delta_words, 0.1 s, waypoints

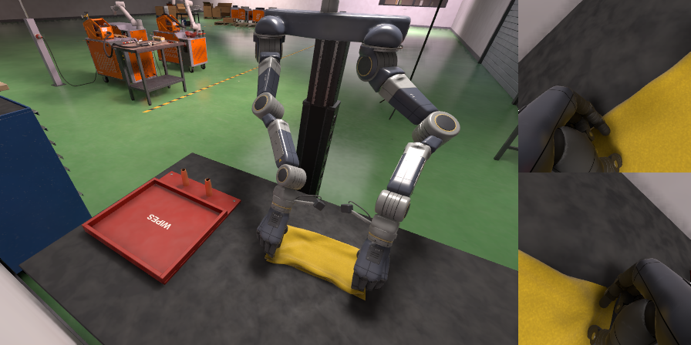R 68 638 460, 2 100 4, -49 5 -87, 13, tips 15 26 124, 15 65 124, 6 43 74, -10 40 66, -22 39 59. L 290 638 364, 3 100 5, 49 -5 87, 14, tips 15 -25 125, 15 -64 124, 7 -43 75, -10 -40 66, -22 -39 60. Base. Camera 654, 2 59 80, 100 -3 0

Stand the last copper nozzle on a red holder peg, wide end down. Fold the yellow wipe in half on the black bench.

R right 2 up 19 away 5 tipaway 0 open 3t500500500i499507502m500500500r500500500l500500500 L right 3 up 18 away 4 tipaway 0 open 4t500500500i499492501m500500500r500501500l500501500 B501500500
